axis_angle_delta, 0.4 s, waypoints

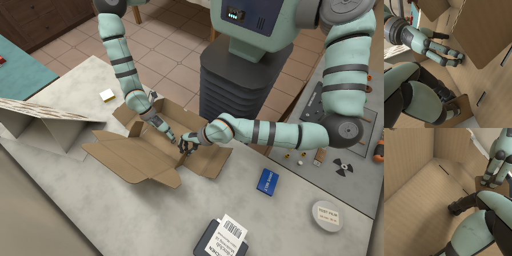R 450 -96 11, 1 1 -100, 7 100 1, 81, tips 13 -11 103, 18 89 104, 5 88 102. L 476 40 55, 48 4 -88, -9 100 0, 0, tips 11 -31 104, 17 -41 105, 3 -42 104. Base. Camera 660 216 684, -39 -31 -87, -59 80 -2

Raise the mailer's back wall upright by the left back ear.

right position: -0.1 -0.2 -1.2; rotation: -0.95 0.32 -0.01 2.0; thumb: -0.1 0.1 0.0; index: 0.0 0.1 -0.1; middle: -0.1 0.3 0.2
left position: -2.0 -0.1 -2.4; rotation: -0.10 0.99 -0.03 0.5; thumb: 0.5 -1.8 -0.7; index: 0.0 1.3 -0.6; middle: 0.0 0.4 -0.2
base: 0.0 0.0 0.0
